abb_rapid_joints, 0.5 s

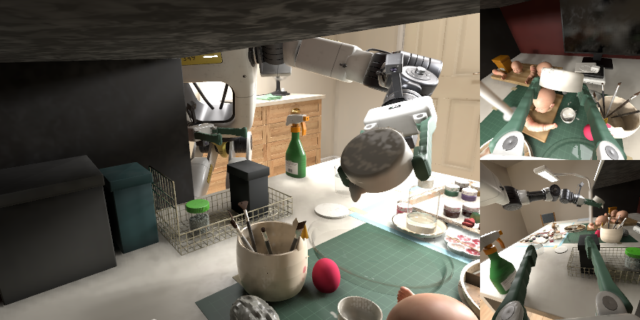R joints 69 16 -114 128 53 -26 -170, 325 164 183, 47 88 0, 88 -47 0, 106. L joints 85 61 -49 77 -26 5 52, 831 494 238, 87 -35 -34, -45 -85 -28, 82. Torso joints 366. Camera 1275 395 377, -94 -21 -27, -20 98 -5
T_ROB_R: MoveAbsJ [69.3,16.1,-114.0,127.7,53.4,-26.1,-170.2], vmax, fine, tool0;
T_ROB_R: g_MoveTo 106.4;
T_ROB_L: MoveAbsJ [85.5,61.3,-49.0,76.7,-25.8,5.0,51.7], vmax, fine, tool0;
T_ROB_L: g_MoveTo 82.3;
Set_torso [365.7];

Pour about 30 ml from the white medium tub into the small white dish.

T_ROB_R: MoveAbsJ [69.0,16.2,-114.2,127.9,53.7,-25.9,-170.7], vmax, fine, tool0;
T_ROB_L: MoveAbsJ [79.2,58.7,-50.2,73.7,-18.4,6.2,48.6], vmax, fine, tool0;
T_ROB_L: g_MoveTo 69.5;
Set_torso [366.6];
